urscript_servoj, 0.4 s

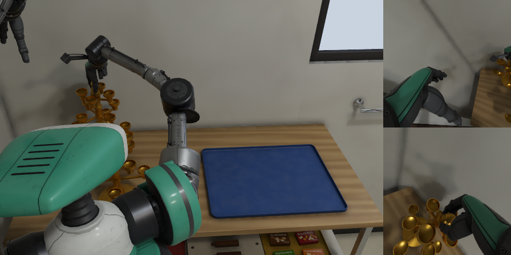R joints 132 35 -110 63 92 -70 36, 697 -257 295, 0 0 -100, 99 -15 0, 18, tips 18 32 123, 24 65 125, 5 63 124, -10 40 61, -21 40 55. L joints 156 -3 -81 41 83 -113 54, 478 -4 587, 11 3 -99, -95 -28 -12, 96, tips 15 12 123, 21 -106 124, 4 -106 125, -13 -107 122, -28 -104 102. Torso joints 187. Base. Camera -484 89 967, 68 -44 -58, -54 -84 1
servoj([2.3035, 0.6157, -1.9160, 1.0943, 1.5990, -1.2176, 0.6223]) # right
rq_move(208) # right
set_thumb([0.018, 0.032, 0.123]) # right
set_index([0.024, 0.065, 0.125]) # right
set_middle([0.005, 0.063, 0.124]) # right
set_ring([-0.010, 0.040, 0.061]) # right
set_little([-0.021, 0.040, 0.055]) # right
servoj([2.7276, -0.0508, -1.4124, 0.7106, 1.4522, -1.9674, 0.9452]) # left
rq_move(0) # left
set_thumb([0.015, 0.012, 0.123]) # left
set_index([0.021, -0.106, 0.124]) # left
set_middle([0.004, -0.106, 0.125]) # left
set_ring([-0.013, -0.107, 0.122]) # left
set_little([-0.028, -0.104, 0.102]) # left
set_torso([0.187])
set_base([0.000, 0.000, 0.0000])

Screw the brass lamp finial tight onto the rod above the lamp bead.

servoj([2.2622, 0.6485, -1.8484, 1.0636, 1.6694, -1.1874, 0.3856]) # right
rq_move(250) # right
set_thumb([0.020, 0.069, 0.104]) # right
set_index([0.021, 0.043, 0.117]) # right
set_middle([0.005, 0.045, 0.116]) # right
set_ring([-0.010, 0.041, 0.057]) # right
set_little([-0.021, 0.041, 0.052]) # right
servoj([2.7276, -0.0525, -1.4127, 0.7086, 1.4519, -1.9673, 0.9445]) # left
